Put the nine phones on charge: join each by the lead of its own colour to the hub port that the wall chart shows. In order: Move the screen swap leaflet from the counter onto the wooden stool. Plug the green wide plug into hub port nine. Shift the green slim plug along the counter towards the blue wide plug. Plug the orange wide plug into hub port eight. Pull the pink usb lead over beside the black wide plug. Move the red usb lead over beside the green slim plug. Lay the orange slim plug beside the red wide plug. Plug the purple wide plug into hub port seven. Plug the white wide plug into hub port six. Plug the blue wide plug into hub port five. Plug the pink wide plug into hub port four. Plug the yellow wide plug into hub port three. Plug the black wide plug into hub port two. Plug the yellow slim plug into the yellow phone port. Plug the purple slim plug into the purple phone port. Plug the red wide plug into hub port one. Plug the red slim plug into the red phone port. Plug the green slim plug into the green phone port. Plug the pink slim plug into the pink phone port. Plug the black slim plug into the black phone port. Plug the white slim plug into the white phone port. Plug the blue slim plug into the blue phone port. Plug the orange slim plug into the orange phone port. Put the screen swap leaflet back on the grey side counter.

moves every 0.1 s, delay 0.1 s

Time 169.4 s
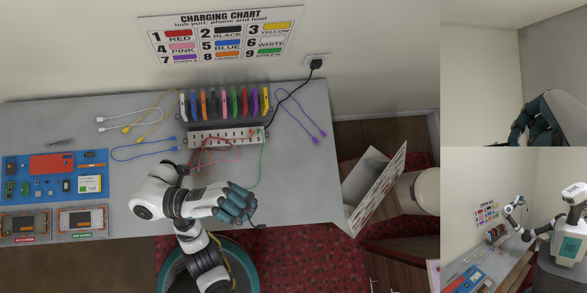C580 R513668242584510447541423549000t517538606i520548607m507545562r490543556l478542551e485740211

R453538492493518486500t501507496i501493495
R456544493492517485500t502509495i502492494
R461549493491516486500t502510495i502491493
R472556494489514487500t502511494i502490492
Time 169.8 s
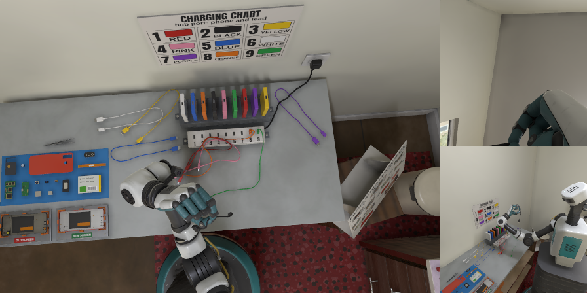C580 R493682239568488428536420548000t517538606i520547607m507545562r490543556l478542551e485747204

R484560496488511490500t502512494i502489492
R501561499486507494500
R516560500485503499500
R529554502485500505500t502510495i502491493
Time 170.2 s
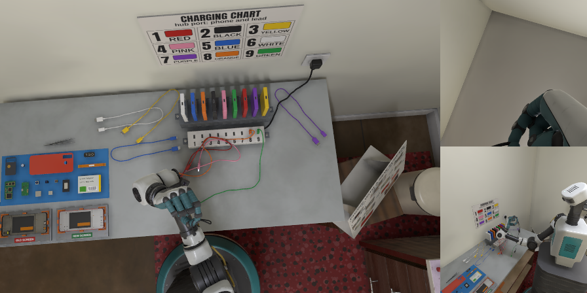C580 R486706238553465423532425557000t517538606i520547607m507545562r490543556l478542551e490757196

R537548504486497511500t502509496i502492494
R541543506489496518500t502510495i502490493
R542540507492496524500t502511494i502489492
R542537507494496530500t502512494
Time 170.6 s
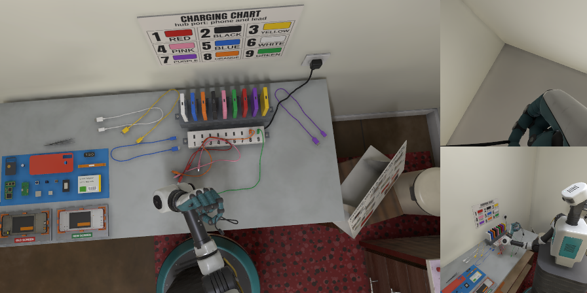C580 R503728240563460433542446572000t517538606i520547607m507545562r490543556l478542551e498765186

R541535507496496534500
R537532506499496536500i502489492
R533529505501495536500t502512493
R530527504502494537500
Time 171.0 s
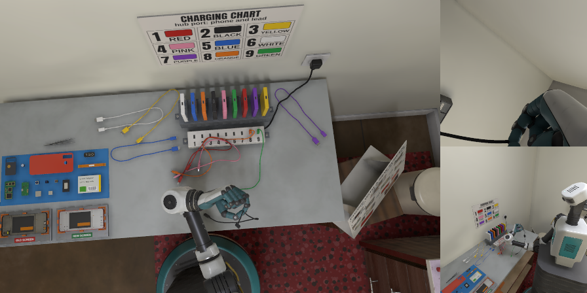C580 R519742242577485437557470577000t517539606i520547607m507545562r490543556l478542551e498766184

R527525503502492536500
R526525502502490535500
R526525501502487535500
R526524501503485533500
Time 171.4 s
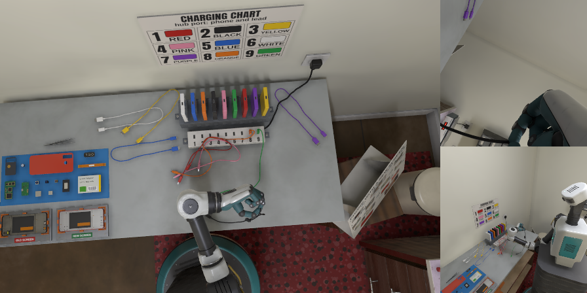C580 R531755244579528445557498582000t517539606i520547607m507545562r490543556l478542551e501768181

R526524501503483532500
R524523502501483528500
R522522502499484524500
R520520503498485521500
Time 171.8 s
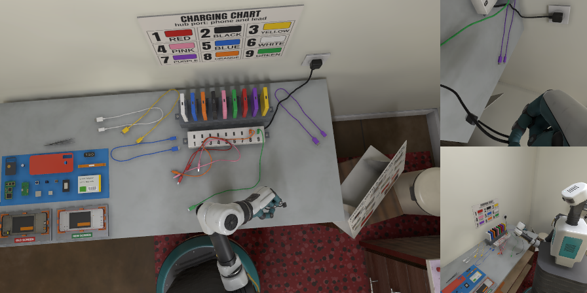C580 R542766245568563464534517593000t517539606i520547607m507545562r490543556l478542551e516772176

R518518503497486519500
R516517505496487517500
R515517505493488516500
R514517505491489515500
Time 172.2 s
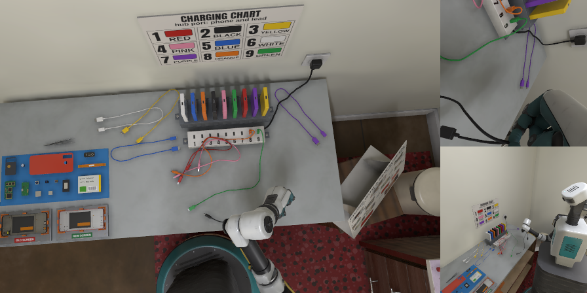C580 R550774247555579474508527596000t517539606i520547607m507545562r490543556l478542551e545768173

R513517505490490515500
R513517504489491516500
R513517504488491516500
R514516504489493517500
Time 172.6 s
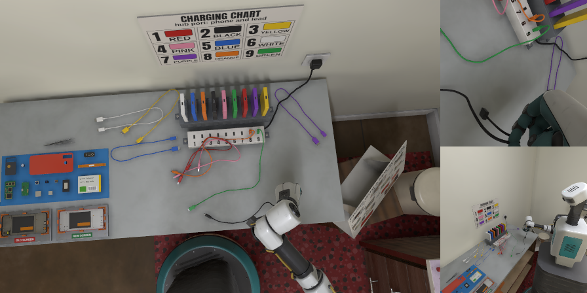C580 R557781249542585469486540591000t517539606i520547607m507545562r490543556l478542551e578747174

R514515506491494518500
R515513507492495519500
R516513507494496520500
R517512505497497520500
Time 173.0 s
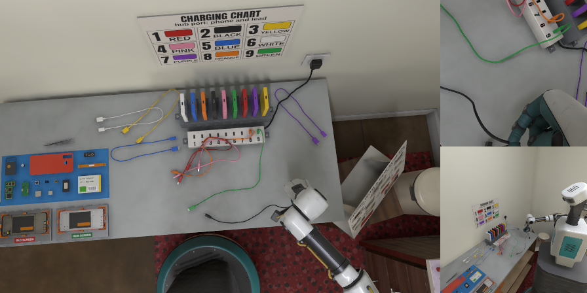C580 R563788250522588458464547581000t517539606i520547607m507545562r490543556l478542551e595715180

R518512504500499520500
R518512503502499520500
R517512501505501519500
R517513499507502517500
